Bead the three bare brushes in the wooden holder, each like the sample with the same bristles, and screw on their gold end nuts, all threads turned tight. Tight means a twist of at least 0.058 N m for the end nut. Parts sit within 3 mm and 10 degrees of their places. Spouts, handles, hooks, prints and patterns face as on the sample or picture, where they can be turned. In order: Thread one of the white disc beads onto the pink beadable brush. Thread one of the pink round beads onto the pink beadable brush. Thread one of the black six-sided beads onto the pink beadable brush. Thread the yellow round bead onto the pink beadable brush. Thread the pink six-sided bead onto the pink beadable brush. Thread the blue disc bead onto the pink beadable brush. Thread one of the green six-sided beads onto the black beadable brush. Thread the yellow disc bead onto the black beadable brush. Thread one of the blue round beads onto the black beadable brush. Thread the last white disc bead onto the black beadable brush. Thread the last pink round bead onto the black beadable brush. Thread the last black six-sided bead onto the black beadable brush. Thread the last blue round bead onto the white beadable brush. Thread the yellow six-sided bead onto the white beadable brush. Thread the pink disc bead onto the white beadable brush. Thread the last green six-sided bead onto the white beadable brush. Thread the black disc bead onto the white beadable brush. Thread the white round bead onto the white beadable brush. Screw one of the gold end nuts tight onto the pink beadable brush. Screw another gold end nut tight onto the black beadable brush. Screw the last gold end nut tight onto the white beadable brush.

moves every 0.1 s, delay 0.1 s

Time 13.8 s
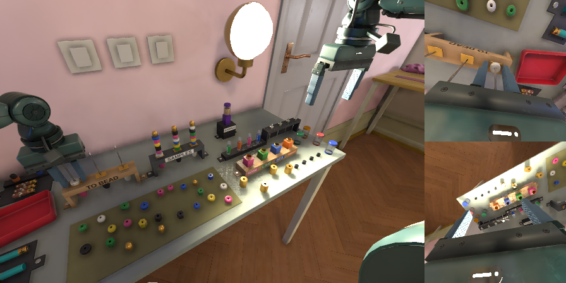C536 R577547357500600500404500472110e605500288 L407595331500600500414500449032e382524262

L509494486
L518490475500501500500e494489486
L528489468500502500496
L539496471500503500500
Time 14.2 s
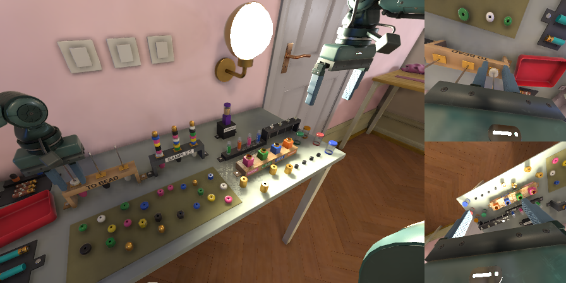C536 R577547357500600500404500472110e605500288 L411593326500600500414500449032e380522259

L547506478499504500500
L552513483499504499500
L552515485499504499500e516497521
L548518486500505500500
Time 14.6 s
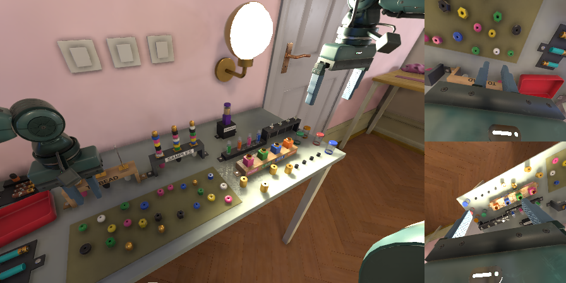C536 R577546357500600500404500472110e604500288 L431594314500600500411500454028e384519262

L541522488500504500500
L526523492500503499500
L512520496
L503511499
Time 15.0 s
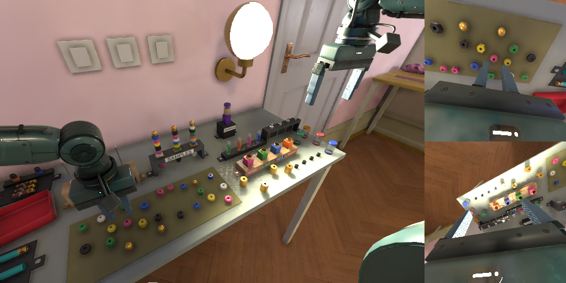C536 R577547357500600500404500472110e604500288 L445602310500600500409500458028e388521268

L501504500
hold
hold
L499503500
